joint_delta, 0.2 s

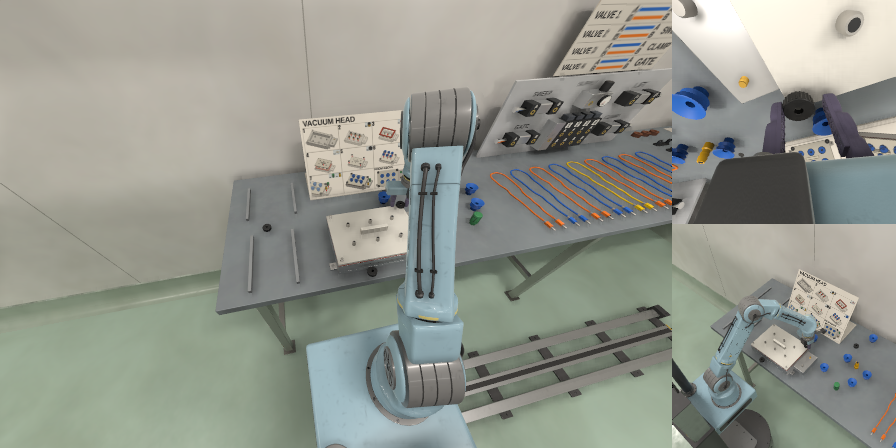R joints 9 35 -19 101 1 54 142, 536 -195 77, 1 0 -100, 21 98 0, 39. Torso joints 500. Base. Camera 17 168 625, 65 -14 -75, -21 -98 0

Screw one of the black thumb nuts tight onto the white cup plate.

R521500526492480501420500
